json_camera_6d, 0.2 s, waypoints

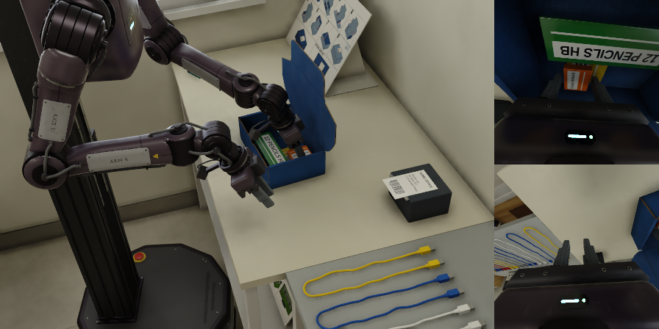R 49 77 1402, 56 63 53, 0 -65 76, 26. L 146 -36 1684, 38 64 67, -32 -59 74, 58. Base. Camera 1099, -8 -76 -64
{"right": {"position": [0.049, 0.077, 1.402], "rotation": [-0.825, 0.430, 0.366, 0.002, -0.646, 0.763], "gripper": 0.026}, "left": {"position": [0.146, -0.036, 1.684], "rotation": [-0.866, 0.500, 0.020, -0.322, -0.588, 0.742], "gripper": 0.058}, "base": [0.000, 0.000, 0.000]}

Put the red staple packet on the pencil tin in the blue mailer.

{"right": {"position": [0.049, 0.077, 1.402], "rotation": [-0.825, 0.430, 0.366, 0.002, -0.646, 0.763], "gripper": 0.026}, "left": {"position": [0.142, -0.055, 1.671], "rotation": [-0.862, 0.505, 0.042, -0.305, -0.582, 0.754], "gripper": 0.058}, "base": [0.000, 0.000, 0.000]}
